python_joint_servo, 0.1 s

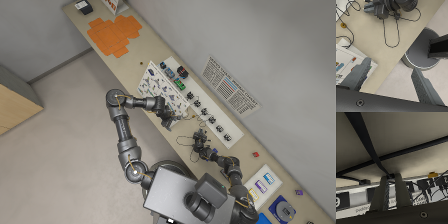R joints 42 5 -117 57 26 -55 -85, 565 -57 795, 82 2 -57, -2 100 0, 12. L joints 92 47 -106 122 -55 2 69, 431 192 1096, -3 -39 -92, -100 7 0, 73. Torso joints 928. Base. Camera 103 175 2284, 32 6 -94, 36 -93 6
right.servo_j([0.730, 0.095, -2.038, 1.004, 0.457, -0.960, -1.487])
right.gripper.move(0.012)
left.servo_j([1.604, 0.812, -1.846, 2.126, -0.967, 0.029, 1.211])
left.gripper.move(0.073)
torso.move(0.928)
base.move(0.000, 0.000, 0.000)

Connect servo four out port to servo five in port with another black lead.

right.servo_j([0.729, 0.093, -2.036, 0.998, 0.453, -0.954, -1.485])
right.gripper.move(0.000)
left.servo_j([1.604, 0.812, -1.845, 2.124, -0.967, 0.030, 1.210])
